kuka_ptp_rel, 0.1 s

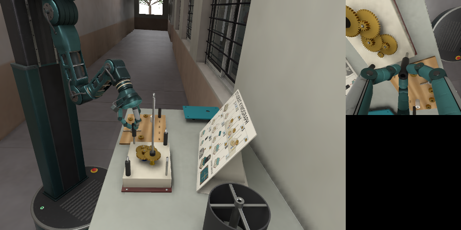R joints 0 5 130 -10 -90 -159, 448 -6 142, 12 10 -99, -92 39 -8, 12, tips 0 -14 152, 13 8 152, -12 7 152. Torso joints 649. Base. Camera 954 -629 586, -42 80 -44, 87 49 6

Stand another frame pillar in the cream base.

PTP_REL {A1 -0.04, A2 -0.88, A3 -1.32, A4 -0.06, A5 2.08, A6 0.37}
GRIP(0.2)
SET_index({index_x -0.7, index_y -1.1, index_z -1.0})
